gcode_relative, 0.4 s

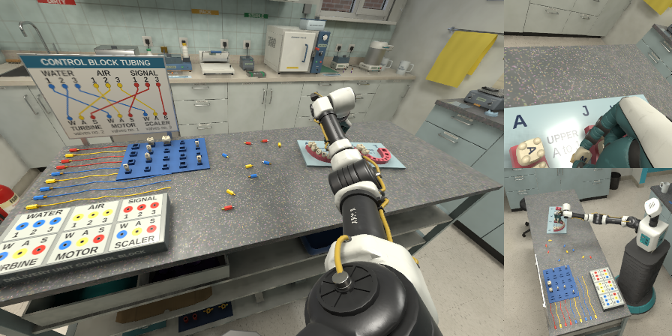R 352 -836 978, 8 1 -100, 4 -100 0, 5, tips 15 32 124, 16 59 126, 6 45 63, -10 43 56, -22 42 51. Base. Head -46 35. Camera 98 -70 1385, 51 -58 -63, -71 -70 6

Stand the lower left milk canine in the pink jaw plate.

G91 G1 X-5.4 Y-6.2 Z-0.2 A0.1 B-0.4 C-0.5 S0.0
